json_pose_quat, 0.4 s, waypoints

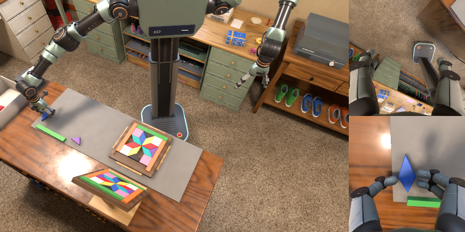R 251 -743 925, 0 0 -100, 46 89 0, 36, tips 0 -27 130, 12 26 131, -12 26 131. L 412 361 1226, 0 0 -100, 0 -100 0, 126, tips 0 75 145, 12 -74 147, -12 -74 147. Base. Camera 1078 -184 2084, -52 13 -84, 16 99 6
{"right": {"position": [0.251, -0.743, 0.925], "rotation": [0.001, -0.236, -0.972, -0.001], "gripper": 0.036, "thumb": [0.000, -0.027, 0.130], "index": [0.012, 0.026, 0.131], "middle": [-0.012, 0.026, 0.131]}, "left": {"position": [0.412, 0.361, 1.226], "rotation": [0.000, -1.000, 0.000, 0.001], "gripper": 0.126, "thumb": [0.000, 0.075, 0.145], "index": [0.012, -0.074, 0.147], "middle": [-0.012, -0.074, 0.147]}, "base": [0.000, 0.000, 0.000]}

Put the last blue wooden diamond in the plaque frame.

{"right": {"position": [0.251, -0.742, 0.921], "index": [0.012, 0.025, 0.131], "middle": [-0.012, 0.025, 0.131]}, "left": {"position": [0.411, 0.361, 1.227]}}
